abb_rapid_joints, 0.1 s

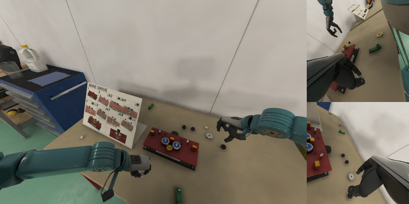R joints 18 87 -28 129 50 -55 51, 409 -370 164, 0 0 -100, 100 0 0, 27, tips 15 18 124, 15 76 125, 7 43 74. L joints 64 37 -91 125 50 -52 17, 314 18 82, -1 0 -100, -26 97 0, 3, tips 15 -34 125, 15 -60 126, 6 -44 67. Torso joints 381. Base. Camera 131 -9 601, 79 -9 -61, -11 -99 0
T_ROB_R: MoveAbsJ [18.4,86.9,-28.0,128.6,50.3,-55.0,51.4], vmax, fine, tool0;
T_ROB_R: g_MoveTo 27.0;
T_ROB_R: Set_thumb [15.1,17.7,124.2];
T_ROB_R: Set_index [14.8,76.2,125.3];
T_ROB_R: Set_middle [6.7,43.3,74.2];
T_ROB_L: MoveAbsJ [64.4,37.3,-91.3,124.7,49.7,-51.8,16.8], vmax, fine, tool0;
T_ROB_L: g_MoveTo 3.0;
T_ROB_L: Set_thumb [14.7,-34.3,124.6];
T_ROB_L: Set_index [15.4,-60.4,125.7];
T_ROB_L: Set_middle [6.2,-44.1,67.1];
Set_torso [381.2];
Set_base [0.0,0.0,0.0];

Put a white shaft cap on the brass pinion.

T_ROB_R: MoveAbsJ [18.4,87.0,-28.0,128.6,50.4,-55.0,51.4], vmax, fine, tool0;
T_ROB_R: g_MoveTo 27.6;
T_ROB_R: Set_thumb [15.2,17.1,124.2];
T_ROB_R: Set_index [14.8,76.3,125.3];
T_ROB_R: Set_middle [6.7,43.3,74.3];
T_ROB_L: MoveAbsJ [64.2,31.3,-88.3,122.9,43.4,-58.8,30.2], vmax, fine, tool0;
T_ROB_L: g_MoveTo 0.0;
T_ROB_L: Set_thumb [15.3,-43.0,121.6];
T_ROB_L: Set_index [16.8,-51.5,122.6];
T_ROB_L: Set_middle [6.2,-44.1,64.1];
Set_torso [380.4];
